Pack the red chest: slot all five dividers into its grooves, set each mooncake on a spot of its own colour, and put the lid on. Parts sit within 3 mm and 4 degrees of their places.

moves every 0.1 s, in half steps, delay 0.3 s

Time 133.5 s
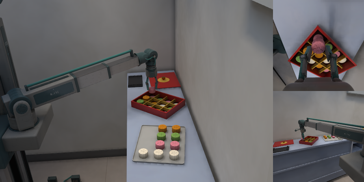C526 R515713699500600500600500509042e493658687

R500512500
R500526500
R500542500
R500548500
R500544500
R500536500
R500526500
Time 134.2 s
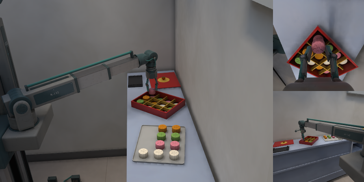C526 R515717699500600500600500509042e493662687

R500516500
hold
R500504500500500500508
hold
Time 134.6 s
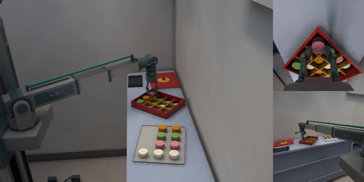C526 R515722699500600500600500509042e493667687

hold
hold
hold
hold
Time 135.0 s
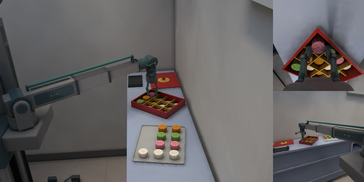C526 R515723699500600500600500509051e493667687

R500486500
R501470494500502500508
R501458465
R504452429
R504460392500502500500
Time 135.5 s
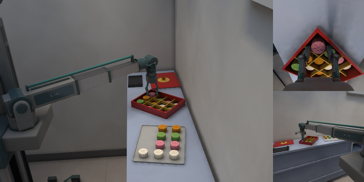C526 R515721699500600500600500509051e493666687

R506470368500504500500
R505480357500506500500
R508486351500506500500
R507490349499506502500
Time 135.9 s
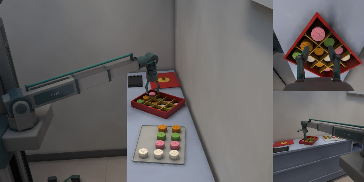C526 R516715683500600500600500507059e493660675

R507492349499506502500
R507494349499506502500
R507494349500506500500
R507496349498506499500
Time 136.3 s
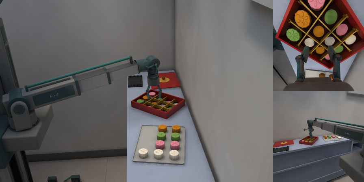C526 R517713662500600500600500505059e493658654

R507498349498508499500
R507500349
R507500349500506500500
R507500349500506500500
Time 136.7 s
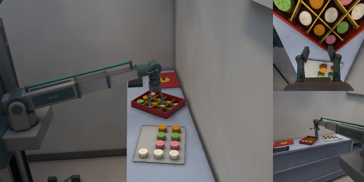C526 R518712636500600500600500501059e494658633

R507502349500508500500
R507504349
R508506351498506499500
R507510358498506499500
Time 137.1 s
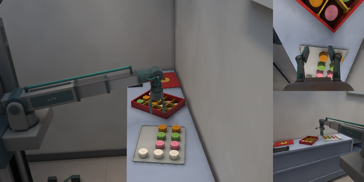C526 R519712615500600501600500497059e494658612

R506512368498506499500
R504514387500506500500
R503516409
R502518439
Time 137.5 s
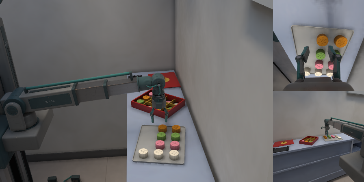C526 R520714592500600500600500494059e495659593

R501518465
R500514485
R501510494
hold
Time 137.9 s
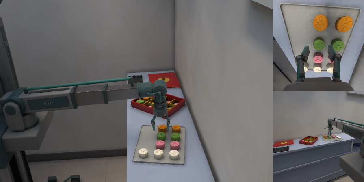C526 R520716581500600501600500493059e496661582

hold
hold
hold
R500512500
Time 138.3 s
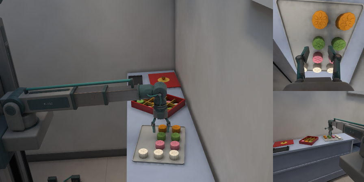C526 R520718580500600500600500492059e496662582

R502524501
R502532501
R502534501
R500526500
R500518500
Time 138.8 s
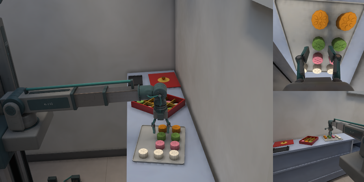C526 R521721580500600500600500492059e496665582

hold
hold
R500502500
R500502500500500500482
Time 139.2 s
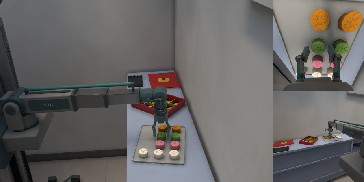C526 R521724580500600500600500492059e496668582

hold
hold
hold
hold
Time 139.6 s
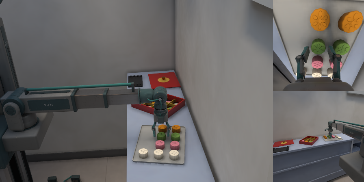C526 R521724580500600500600500492050e496668582

R500500500
hold
hold
R500486500
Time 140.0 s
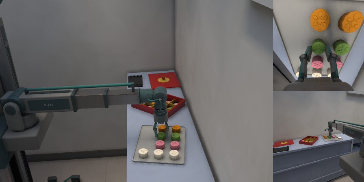C526 R521724580500600500600500492043e496668582

R501472503
R501450522
R502436547
R503436583
R506446611
R507460631
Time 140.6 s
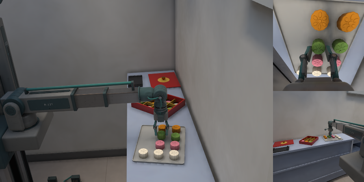C526 R521718582500600500600500492043e496663584

R507472640
R508478643
R508482643
R507484645500502500500
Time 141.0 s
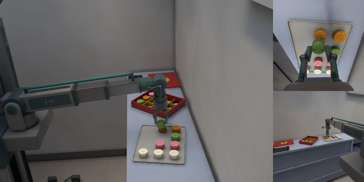C526 R522711601500600500600500492043e497657600

R507488645
R507490645
R507492645
R507494645
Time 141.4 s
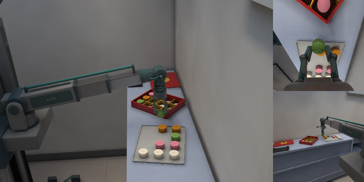C526 R523708620500600500600500492043e499654620

R507496645
R507498645
R507500645
R507502645
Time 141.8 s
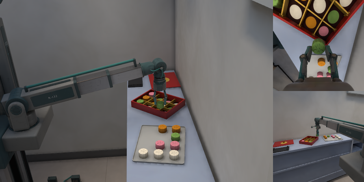C526 R524707643500600500600500492043e500653640

R508506643
R507508636
R507512622
R505516604
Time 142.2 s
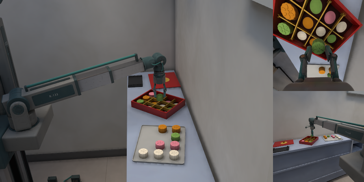C526 R525707666500600500600500492043e502653660

R504520581
R502522552
R502520529
R501514512
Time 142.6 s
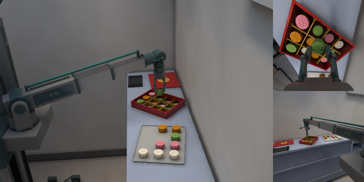C526 R526709684500600500600500492043e504655675

R500510504
hold
hold
hold
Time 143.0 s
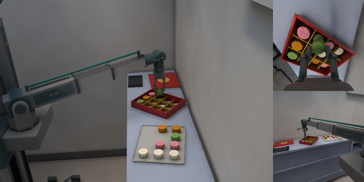C526 R527712690500600500600500491043e504657679

hold
R500512500
R500526500
R500540500
R500548500
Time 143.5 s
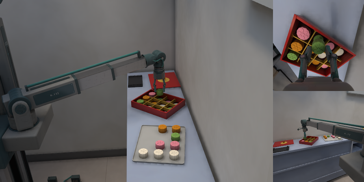C526 R527713690500600500600500492043e504658679

R500544500
R500538500
R500526500
R500516500
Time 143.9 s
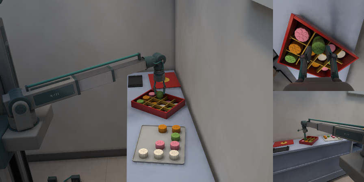C526 R527719690500600500600500492043e504664679

hold
R500504500500500500508
hold
hold
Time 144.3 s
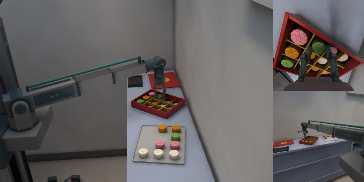C526 R527723690500600500600500492043e504667679

hold
hold
hold
R500486500
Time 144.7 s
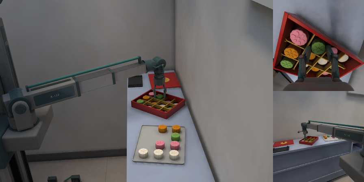C526 R527723690500600500600500492051e504667679

R500472496500500500507
R499458469
R498452437
R496456401
R496466377
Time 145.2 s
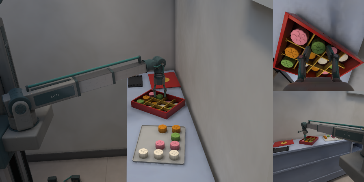C526 R527720689500600500600500492053e504664678

R495478365
R495484359
R494490356
R495492354
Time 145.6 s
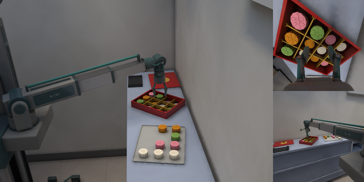C526 R526714672500600500600500492058e503659663

R495496354
R495496354
R495498354
R495500354
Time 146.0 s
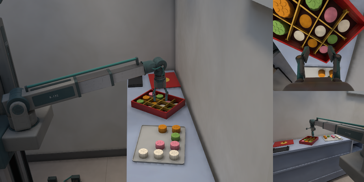C526 R525713652500600500600500492058e502658642

R495504354
R494506356
R495510365
R494512376
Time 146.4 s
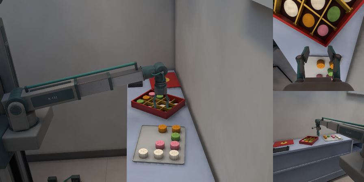C526 R525712629500600500600500492058e500658622

R495516396
R497518417
R498520444
R499518469
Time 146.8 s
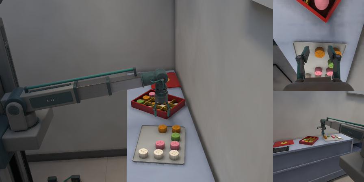C526 R524714607500600501600500492058e499659605

R500514487
hold
R501504498500498500500
R500502500
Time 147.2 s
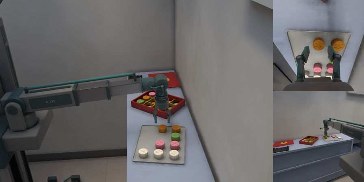C526 R524717600500600500600500492058e499662599

hold
hold
R500512500
R500524500
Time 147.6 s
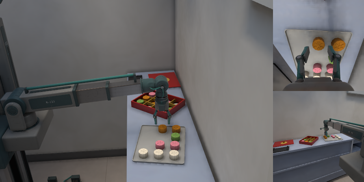C526 R524718599500600500600500492058e499662599

R500534500500498500500
R500534500
R500526500
R500518500
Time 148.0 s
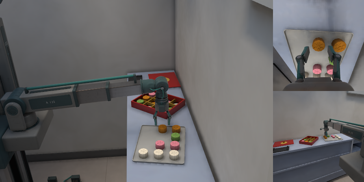C526 R524720599500600500600500493058e499665599

hold
hold
hold
R500500500500500500483
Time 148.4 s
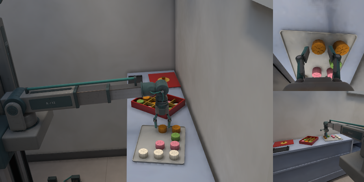C526 R524724599500600500600500493058e499668599

hold
hold
hold
hold
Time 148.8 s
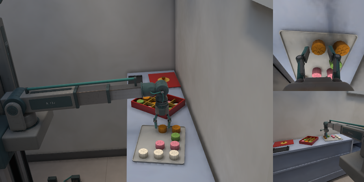C526 R524724599500600500600500493045e499668599

hold
hold
hold
R500488500
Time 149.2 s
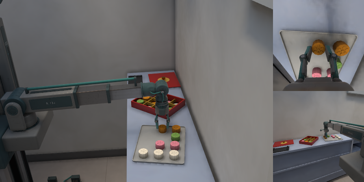C526 R524724599500600500600500493043e499668599

R500470504
R498446523
R497428549
R493430585
R490442615
R486458633500502500500
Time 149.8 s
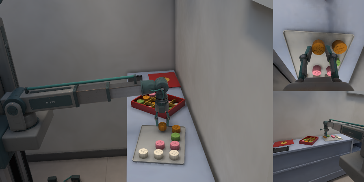C526 R523716604500600500600500493043e499662601

R486468644
R486476648
R485482650
R485488650
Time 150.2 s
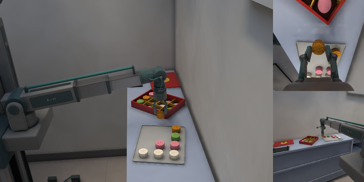C526 R522710621500600500600500493043e497655618

R485492650
R485496650
R486500648500502500500
R487506642
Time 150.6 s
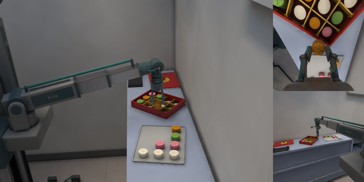C526 R520707644500600500600500492043e496653638

R487510631
R489518609
R491522586
R494524555
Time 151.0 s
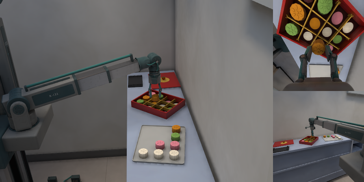C526 R517708669500600499600500492043e494654658

R498522532
R500516513
R500510504
hold
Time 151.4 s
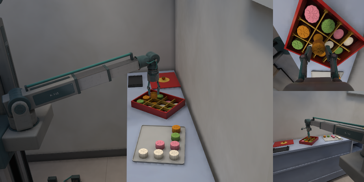C526 R516711678500600499600500491043e494657668

hold
hold
R500512500
R500526500
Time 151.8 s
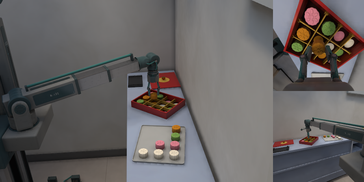C526 R516712678500600500600500492043e494658668

R500542500
R500548500
R500544500
R500536500
R500526500
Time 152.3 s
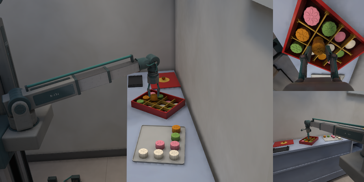C526 R516717678500600500600500492043e494662668

R500516500
R500508500
R500504500500500500508
hold
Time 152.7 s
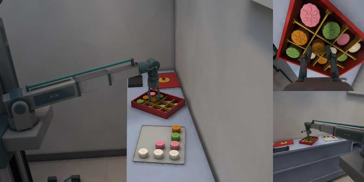C526 R516722678500600500600500492043e494667668

hold
hold
hold
hold
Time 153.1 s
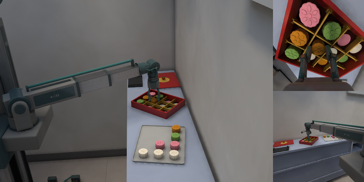C526 R516723678500600500600500492048e494667668

R500486500
R498470495500500500507
R495458464
R489454429
R482462392
